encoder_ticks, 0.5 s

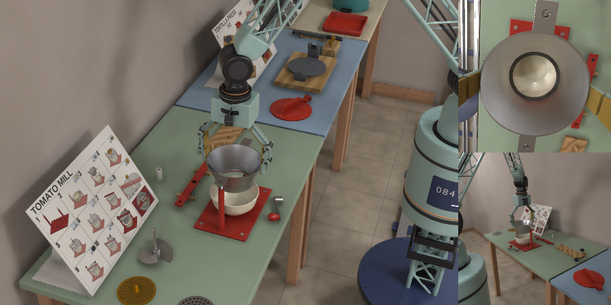R joints 59 37 108 1 34 -60, 411 -625 177, 1 0 -100, 1 -100 0, 171. Torso joints 121. Base. Camera 1757 -106 1270, -75 -30 -59, -37 93 0
2717,2472,3282,2055,2435,1368,171,121,0,0,2048

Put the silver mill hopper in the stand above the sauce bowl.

2717,2490,3290,2055,2409,1368,160,121,0,0,2048
